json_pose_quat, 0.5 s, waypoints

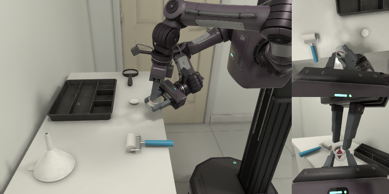R 526 258 73, 82 56 -10, 56 -77 32, 36. L 517 263 119, 15 -3 -99, -20 -98 0, 30. Camera 575 1001 530, -3 -87 -50, -100 4 0
{"right": {"position": [0.526, 0.258, 0.073], "rotation": [0.091, -0.664, -0.330, -0.665], "gripper": 0.036}, "left": {"position": [0.517, 0.263, 0.119], "rotation": [0.009, 0.992, -0.098, 0.078], "gripper": 0.030}}

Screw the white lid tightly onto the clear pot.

{"right": {"gripper": 0.027}, "left": {"position": [0.515, 0.256, 0.132], "rotation": [0.008, 0.996, -0.047, 0.076]}}
